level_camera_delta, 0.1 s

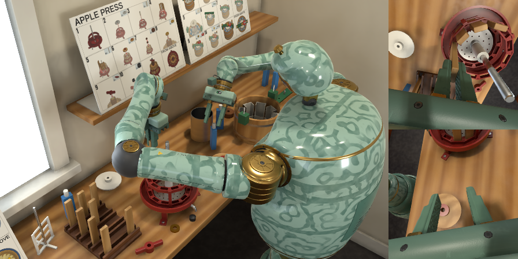R 72 873 1237, -27 75 -60, -91 -1 40, 41. L -132 831 1056, 0 100 0, 78 0 -63, 9. Base. Camera 1057, 0 59 81, 100 -1 0

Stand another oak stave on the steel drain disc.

R500500500 L500508500500500500491 B500500500
